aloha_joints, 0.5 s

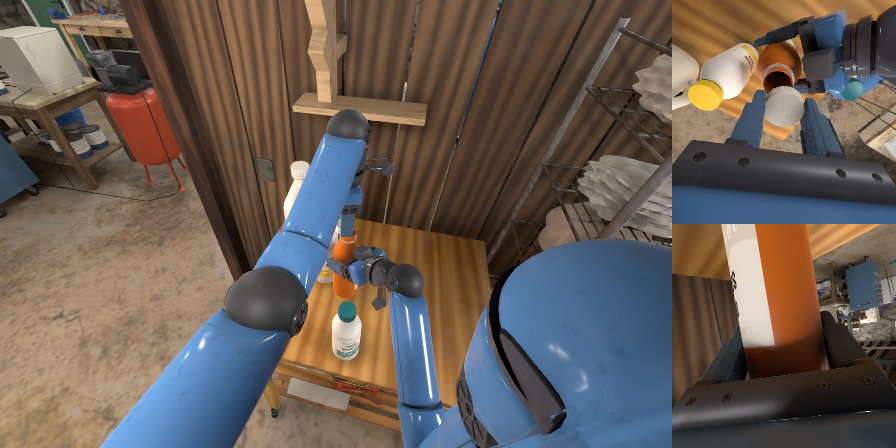R joints 26 -8 131 30 -68 -28, 522 -312 1045, 87 10 -48, -11 99 0, 75. L joints -51 75 37 0 -113 118, 504 -300 1184, 0 0 -100, -93 38 0, 40. Torso joints 711. Camera 101 -42 1641, 62 -36 -69, -50 -86 0
[-0.884, 1.315, 0.654, -0.006, -1.967, 2.065, 0.43, 0.446, -0.138, 2.282, 0.525, -1.194, -0.497, 0.80, 0.711]

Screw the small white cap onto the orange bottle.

[-0.885, 1.303, 0.672, -0.001, -1.973, 2.234, 0.32, 0.422, -0.165, 2.308, 0.526, -1.187, -0.500, 0.70, 0.711]
